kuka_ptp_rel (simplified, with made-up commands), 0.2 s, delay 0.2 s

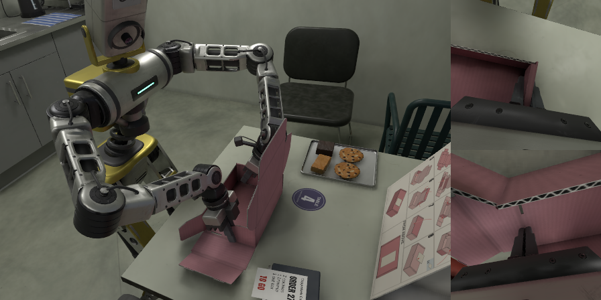R joints 79 39 -106 112 -125 69 -99, 426 -129 767, 29 1 -96, -3 100 0, 3. L joints 89 25 -118 88 -64 75 -125, 362 109 775, -45 -2 -89, -2 100 -1, 9. Torso joints 356. Base. Camera 737 -702 1521, -39 72 -58, 89 45 -6

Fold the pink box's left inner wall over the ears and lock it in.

R: GRIP(0.0)
L: PTP_REL {A1 -0.13, A2 -0.06, A3 -0.05, A4 -0.15, A5 -0.05, A6 -0.07, A7 -0.09}
L: GRIP(24.2)
